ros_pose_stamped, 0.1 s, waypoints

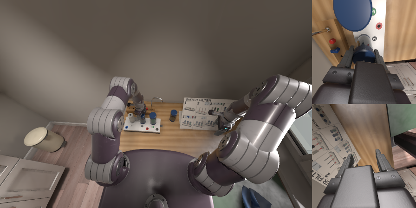R 329 -366 280, 0 0 -100, -98 22 0, 68. L 467 154 143, 0 0 -100, -94 34 0, 58. Base. Camera 16 3 938, 59 4 -81, 7 -100 0
right_pose: {position: {x: 0.3288, y: -0.3656, z: 0.2799}, orientation: {x: -0.626, y: 0.780, z: -0.001, w: 0.002}}
right_gripper: {position: 0.0679}
left_pose: {position: {x: 0.4672, y: 0.1541, z: 0.1430}, orientation: {x: 0.572, y: -0.820, z: -0.001, w: 0.002}}
left_gripper: {position: 0.0576}
base: {forward: 0.0000, left: 0.0000, turn_left: 0.000}

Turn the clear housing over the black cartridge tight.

right_pose: {position: {x: 0.3287, y: -0.3654, z: 0.2799}, orientation: {x: -0.623, y: 0.782, z: -0.002, w: 0.003}}
left_pose: {position: {x: 0.4670, y: 0.1561, z: 0.1430}, orientation: {x: 0.185, y: -0.983, z: -0.001, w: -0.004}}
left_gripper: {position: 0.0478}
base: {forward: -0.0005, left: 0.0000, turn_left: 0.000}
